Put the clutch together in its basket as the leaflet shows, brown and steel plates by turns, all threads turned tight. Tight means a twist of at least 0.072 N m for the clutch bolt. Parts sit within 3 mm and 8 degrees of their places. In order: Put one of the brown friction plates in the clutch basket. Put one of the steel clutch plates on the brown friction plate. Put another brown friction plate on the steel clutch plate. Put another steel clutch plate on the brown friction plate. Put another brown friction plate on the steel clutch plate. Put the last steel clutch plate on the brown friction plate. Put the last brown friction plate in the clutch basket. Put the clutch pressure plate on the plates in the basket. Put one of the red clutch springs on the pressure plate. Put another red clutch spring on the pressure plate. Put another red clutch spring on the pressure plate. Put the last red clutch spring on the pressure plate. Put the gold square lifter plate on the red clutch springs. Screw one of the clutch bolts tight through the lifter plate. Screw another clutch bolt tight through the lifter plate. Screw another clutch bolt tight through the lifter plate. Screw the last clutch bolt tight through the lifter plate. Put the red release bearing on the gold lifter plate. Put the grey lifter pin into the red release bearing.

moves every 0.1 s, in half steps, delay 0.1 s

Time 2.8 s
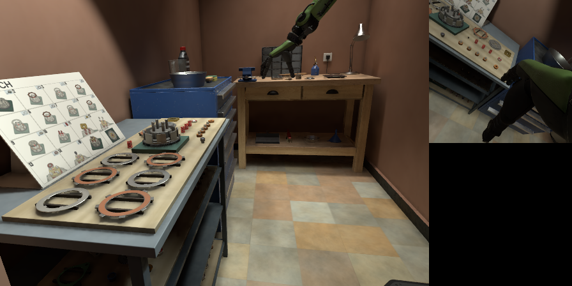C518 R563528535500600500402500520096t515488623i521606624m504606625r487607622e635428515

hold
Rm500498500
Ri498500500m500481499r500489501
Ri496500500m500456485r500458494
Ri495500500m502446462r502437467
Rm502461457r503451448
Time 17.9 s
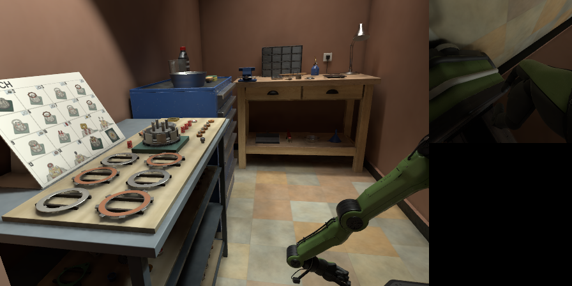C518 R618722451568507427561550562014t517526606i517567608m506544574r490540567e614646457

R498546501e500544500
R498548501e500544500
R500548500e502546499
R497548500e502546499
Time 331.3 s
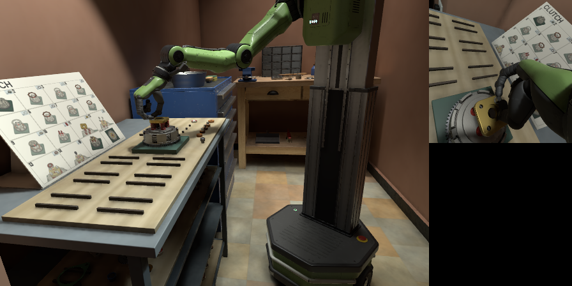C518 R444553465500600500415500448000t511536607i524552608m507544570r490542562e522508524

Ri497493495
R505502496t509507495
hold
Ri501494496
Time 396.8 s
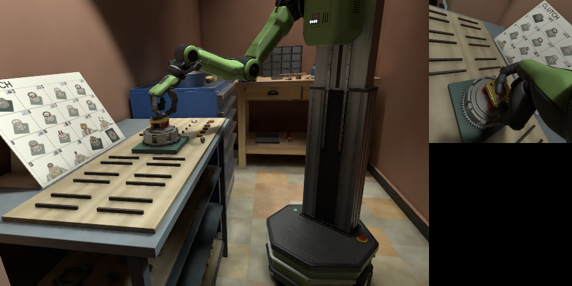C518 R455553471500600500414500449002t510534606i527556608m507545570r490541562e530520531

Rt506510497i495491496
Rt507508498
Rt507507497
Rt507507496
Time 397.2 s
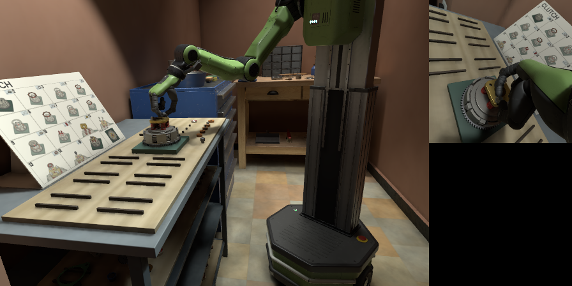C518 R455553471500600500414500449000t512535607i526553608m507545570r490541562e530520531

Ri495493495
Rt507508495
Ri496493495
Rt506509495
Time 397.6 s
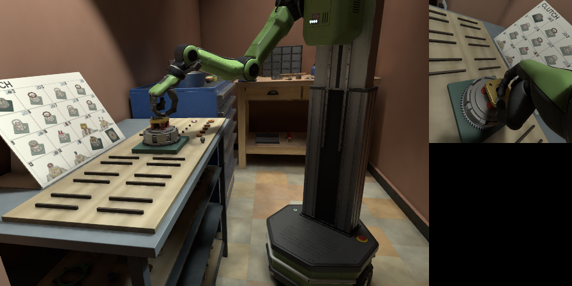C518 R455553471500600500414500449000t516534607i521554608m507545570r490541562e530520531

Ri500493496
hold
Rt501500500i500501500
Rt502499499i500504500
Rt501498499i499505499
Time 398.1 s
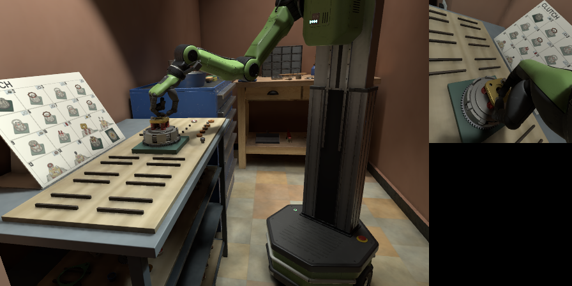C518 R455553471500600500414500449001t519534607i519554608m507545570r490541562e530520531

Rt498499499i501503499
Rt494500500i506501500
Rt491501500i509498500
Rt491502500
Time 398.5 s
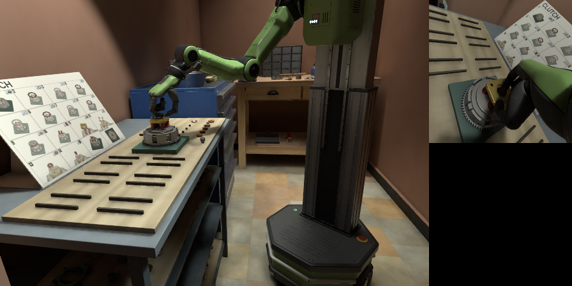C518 R455553471500600500414500449005t517532606i521559608m507545570r490541562e530520531

Rt496503500i502496500
Rt502506499i497493498
Rt506509497i495490496
Rt507508498
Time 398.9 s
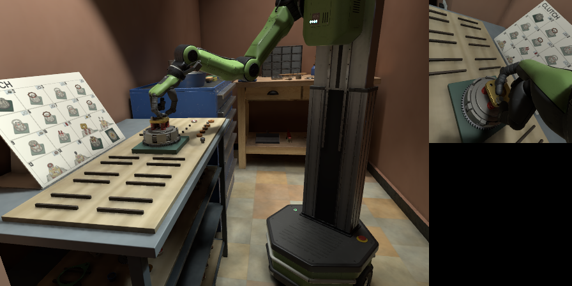C518 R455553471500600500414500449000t510535606i526554607m507545570r490541562e530520531

Ri496493497
Rt507507497
Rt507508496i495493496
Rt507508495
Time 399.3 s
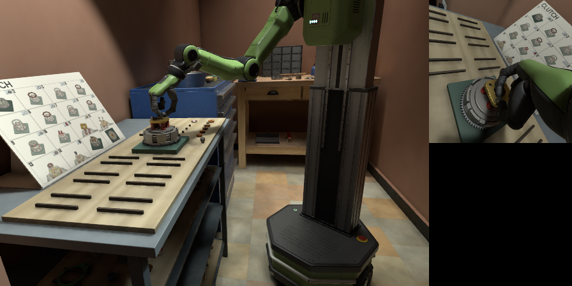C518 R455553471500600500414500449000t512535608i525553608m507545570r490541562e530520531

Rt506509495i497493495
Rt505509495i499493495
Rt505509495
hold
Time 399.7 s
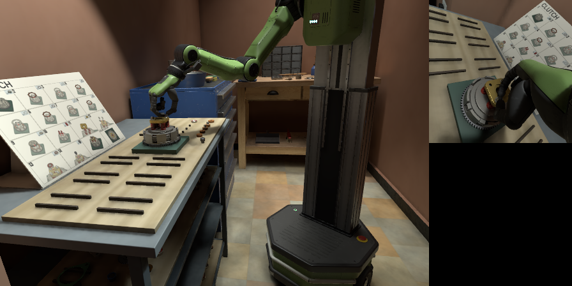C518 R455553471500600500414500449000t517534607i521554609m507545570r490541562e530520531

Rt502500499i499501499
Rt502499499i498503499
Rt502498500i498505500
Rt500498500i500504500
